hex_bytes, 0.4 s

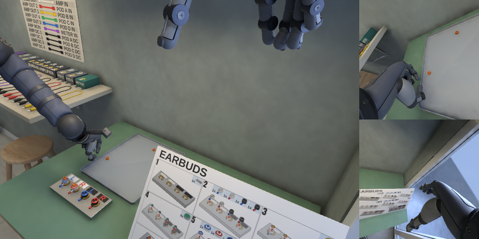R 47 36 234, 0 100 0, 93 0 37, 96, tips 15 -12 123, 21 106 124, 4 106 125, -13 107 122, -28 104 102. L -288 574 699, 0 100 -1, -5 -1 -100, 6, tips 17 -32 106, 18 -62 108, 7 -44 74, -10 -40 66, -21 -39 59. Base. Camera 618, 3 49 87, 100 -6 0

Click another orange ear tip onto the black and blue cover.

80080080080080080000080080080080080080080080080080080080080080080092D6748BD8028128F9EE4800800800800800800800800800800800800800800800800800800
